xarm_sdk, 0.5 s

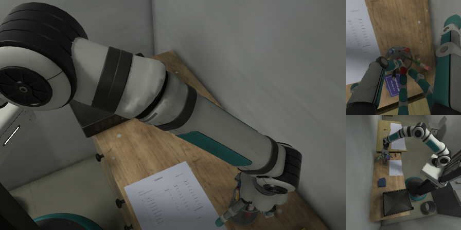R 707 246 939, 2 29 -96, 93 -35 -9, 24, tips 0 -21 147, 110 -36 132, 12 16 147, -12 16 147, -110 -36 132. Camera 607 -140 1629, -19 63 -75, 96 29 0
arm.set_servo_cartesian([706.7, 245.5, 938.7, -174.7, -16.2, 67.7])
arm.set_gripper_position(131)
arm.move_thumb(0.0, -20.5, 146.5)
arm.move_index(110.1, -36.0, 131.7)
arm.move_middle(11.9, 16.1, 147.0)
arm.move_ring(-11.9, 16.1, 147.0)
arm.move_little(-110.1, -36.0, 131.7)

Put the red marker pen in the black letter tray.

arm.set_servo_cartesian([706.4, 244.9, 928.0, -174.8, -16.2, 67.7])
arm.set_gripper_position(0)
arm.move_thumb(0.0, -15.4, 146.7)
arm.move_index(112.9, -36.9, 128.9)
arm.move_middle(6.3, 8.7, 146.2)
arm.move_ring(-8.1, 10.3, 146.4)
arm.move_little(-112.9, -36.9, 128.9)
